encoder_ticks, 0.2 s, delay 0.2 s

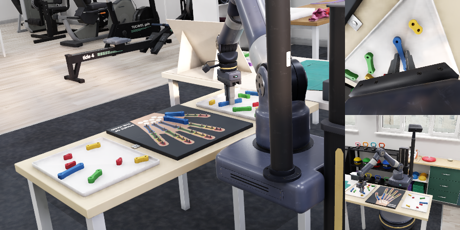R joints 30 56 69 0 56 -102, 531 -272 818, 0 1 -100, 95 -32 0, 17. Torso joints 470. Base. Camera -728 968 1375, 75 -57 -32, -63 -77 -10
2391,2680,2829,2051,2686,893,17,470,0,0,2048

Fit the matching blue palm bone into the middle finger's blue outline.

2391,2677,2829,2051,2689,893,0,470,0,0,2048
